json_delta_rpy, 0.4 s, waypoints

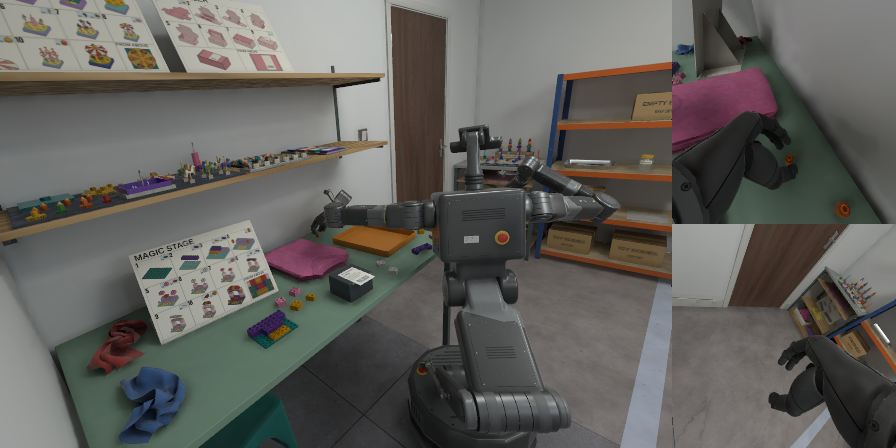R 450 -301 133, 0 0 -100, 100 0 0, 44, tips 15 17 125, 24 76 125, 6 76 125, -10 40 66, -21 39 60. L 488 662 42, 32 39 -87, 78 -63 0, 31, tips 16 -24 124, 23 -70 125, 6 -70 125, -10 -41 60, -21 -39 54. Base. Camera -1104 392 648, 94 10 -34, 7 -99 -9

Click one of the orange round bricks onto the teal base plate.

{"right": {"position": {"x": 0.1, "y": 0.1, "z": -0.2}, "rotation": {"roll": 0.0, "pitch": 0.1, "yaw": 0.0}, "thumb": {"thumb_x": -0.1, "thumb_y": 0.2, "thumb_z": 0.0}, "index": {"index_x": -0.5, "index_y": -0.3, "index_z": 0.0}, "middle": {"middle_x": 0.0, "middle_y": -0.3, "middle_z": 0.0}, "ring": {"ring_x": -0.1, "ring_y": 0.0, "ring_z": 0.0}, "little": {"little_x": 0.4, "little_y": 0.5, "little_z": -0.3}}, "left": {"position": {"x": 0.6, "y": 0.2, "z": 3.8}, "rotation": {"roll": 0.0, "pitch": 0.6, "yaw": -0.5}, "grip": 0.34, "thumb": {"thumb_x": 0.1, "thumb_y": 1.2, "thumb_z": 0.0}, "index": {"index_x": 0.0, "index_y": -1.0, "index_z": 0.0}, "middle": {"middle_x": 1.0, "middle_y": -0.8, "middle_z": 0.0}, "ring": {"ring_x": 0.0, "ring_y": 0.7, "ring_z": 4.2}, "little": {"little_x": 0.6, "little_y": 0.0, "little_z": 3.5}}, "base": {"forward": -0.2, "left": -0.1, "turn_left": 0.0}}
